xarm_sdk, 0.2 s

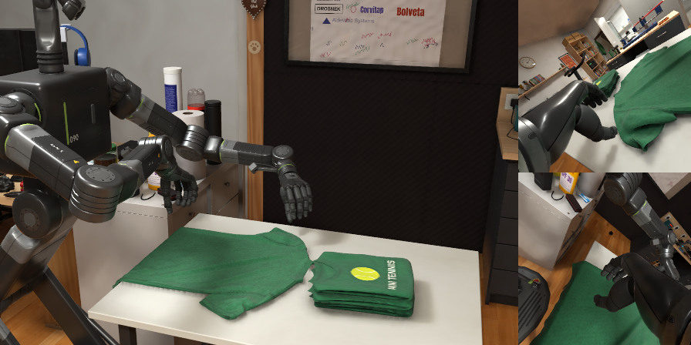R 281 103 922, 0 1 -100, 7 100 1, 42, tips 15 19 124, 21 75 126, 4 75 126, -12 76 122, -28 78 109. L 584 249 872, 26 -45 -85, -43 74 -52, 56, tips 15 -10 124, 21 -81 125, 4 -81 125, -13 -82 122, -27 -84 109. Base. Camera 985 -1254 1531, -30 90 -32, 95 32 0
right.set_servo_cartesian([281.2, 102.9, 922.4, 179.3, -0.1, 176.2])
right.set_gripper_position(367)
right.move_thumb(14.5, 18.7, 124.5)
right.move_index(21.1, 75.4, 125.6)
right.move_middle(3.6, 74.9, 125.9)
right.move_ring(-12.5, 75.9, 121.6)
right.move_little(-27.9, 77.6, 109.3)
left.set_servo_cartesian([584.2, 249.2, 872.5, -148.6, -0.2, -150.1])
left.set_gripper_position(494)
left.move_thumb(15.0, -10.3, 124.4)
left.move_index(21.1, -81.0, 125.2)
left.move_middle(3.9, -81.2, 125.3)
left.move_ring(-12.7, -81.7, 121.8)
left.move_little(-27.5, -83.9, 109.3)
base.move(0.0, 0.0, 0.0)

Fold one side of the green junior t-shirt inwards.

right.set_servo_cartesian([288.8, 71.8, 925.3, 179.2, -0.1, 175.0])
right.set_gripper_position(369)
right.move_thumb(14.7, 18.8, 124.5)
right.move_index(21.1, 74.4, 125.6)
right.move_middle(3.7, 74.5, 125.8)
right.move_ring(-12.5, 74.9, 121.6)
right.move_little(-27.8, 77.1, 109.3)
left.set_servo_cartesian([560.7, 243.2, 888.7, -151.7, 0.2, -151.0])
left.set_gripper_position(441)
left.move_thumb(15.0, -14.0, 124.4)
left.move_index(21.1, -78.8, 125.2)
left.move_middle(3.8, -79.5, 125.2)
left.move_ring(-12.7, -80.0, 121.8)
left.move_little(-27.8, -82.2, 109.3)
